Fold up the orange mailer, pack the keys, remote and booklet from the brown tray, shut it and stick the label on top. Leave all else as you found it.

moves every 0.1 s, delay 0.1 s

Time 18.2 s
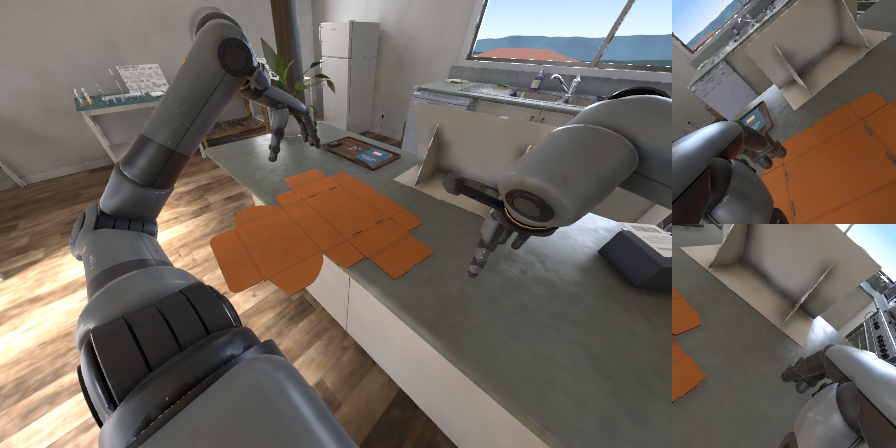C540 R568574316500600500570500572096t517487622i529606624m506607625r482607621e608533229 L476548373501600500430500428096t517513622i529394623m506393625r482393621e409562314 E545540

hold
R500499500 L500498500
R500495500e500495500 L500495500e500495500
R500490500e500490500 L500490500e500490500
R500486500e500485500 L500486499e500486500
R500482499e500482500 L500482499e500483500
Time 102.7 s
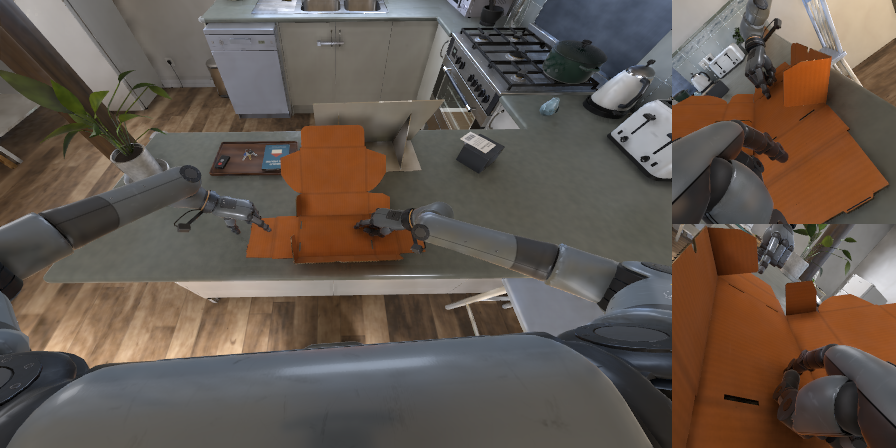C557 R532660343481598510413478545000t535577594i530610621m506540565r487537559e614580268 L431652342514599502402514488056t517502624i528402625m506457575r487460566e382565267 E496557

Lt500488485i499512490
Lt500491488i499511486
Lt500497493i500504493
Lt500498497i500504493
Lt500498500i500502500
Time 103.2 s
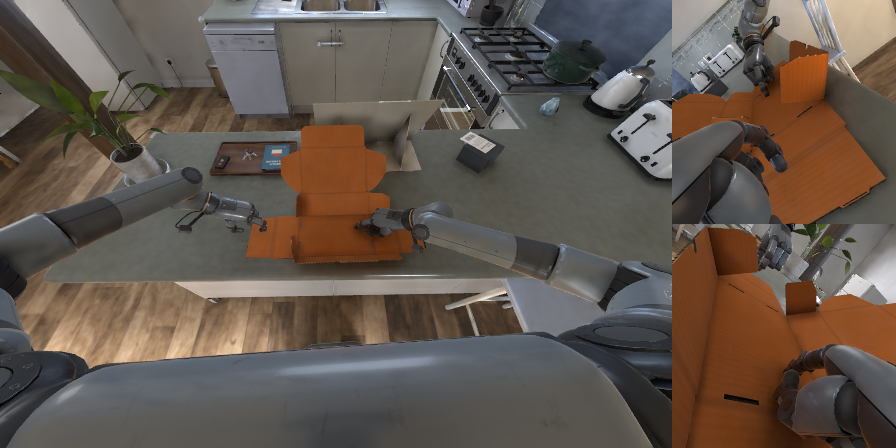C557 R532660343481598510413478545000t535577594i530610621m506540565r487537559e614579268 L431653342514599502402514488031t517486608i527420612m506457575r487460566e382565268 E496557

Lt500491498i499509498m500500498r500499498
Lt500499500i500501500m500499500r500500501
Lt501494499i500506497m500500498r500500499
Lt500504500i500497498m500500501r500500501
hold
Li500496500r500500501
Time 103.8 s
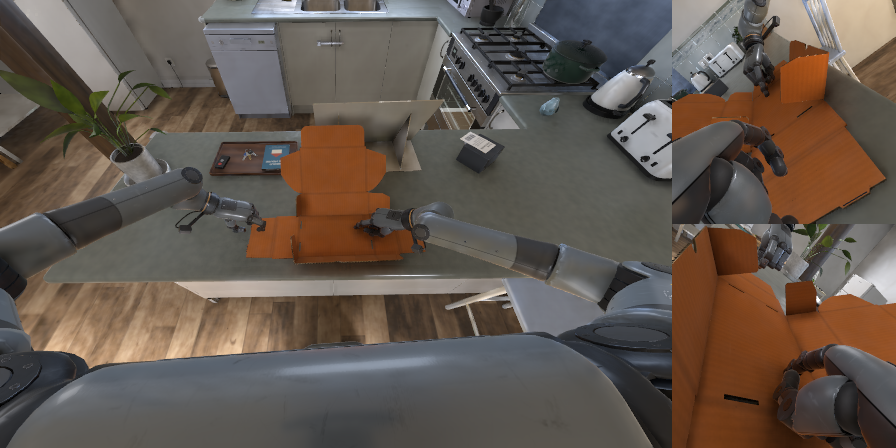C557 R532660343481598510413478545000t535577594i530610621m506540565r487537559e614579268 L431653342514599502402514488022t518480607i526427609m506456574r487460566e382565268 E496557

hold
hold
L500507501
L500513501
Ri499488503 L500515501
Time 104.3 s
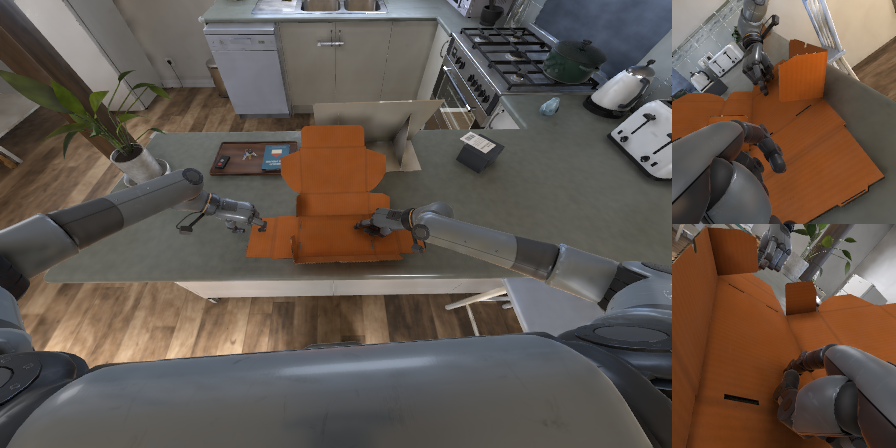C557 R532660343481598510413478545000t535577594i530610621m506540565r487537559e614579268 L431655342514599502402514488028t517484608i527423609m506456575r487460567e383565268 E496557

L500512501
L500511501
L500509501
L499506502
hold
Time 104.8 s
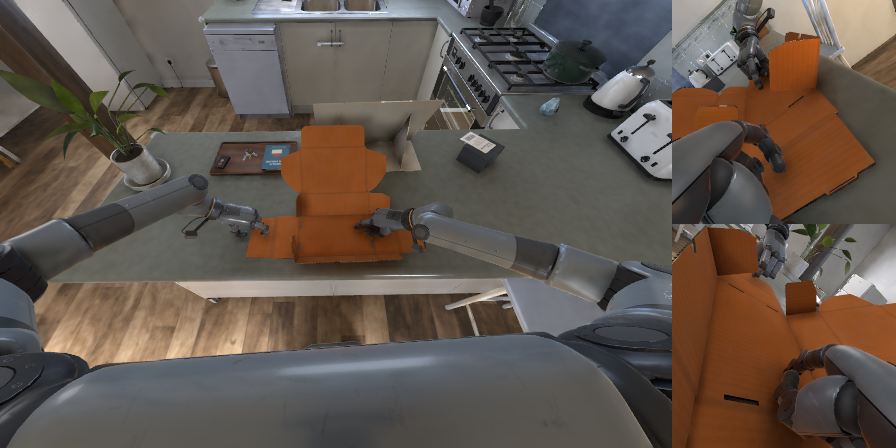C557 R532660343481598510413478545000t535577594i530610620m506540565r487537559e614580268 L431660342514599502402514488027t518484607i527423609m506456575r487460567e384569269 E496557

hold
Ri499488504 L503504501
L506505501t499502501
L508505501
L509504501
